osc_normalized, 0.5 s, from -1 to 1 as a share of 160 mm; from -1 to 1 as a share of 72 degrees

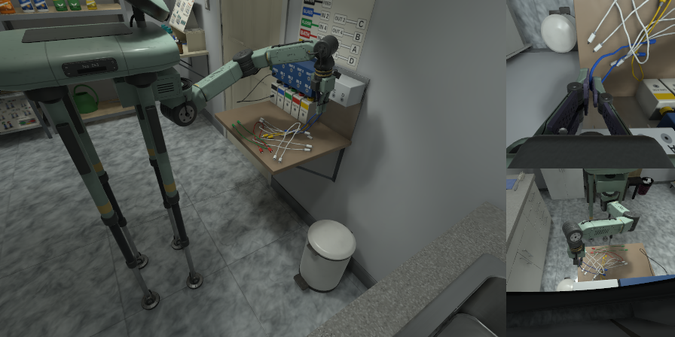R 749 -249 1013, 13 0 -99, 2 100 0, 4. Base. Camera -9 -960 1495, 41 66 -63, 86 -51 2

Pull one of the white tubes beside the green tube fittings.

[-0.082, 0.167, 0.619, 0.000, -0.045, -0.001, 1.00, 0.000, 0.000, 0.000]
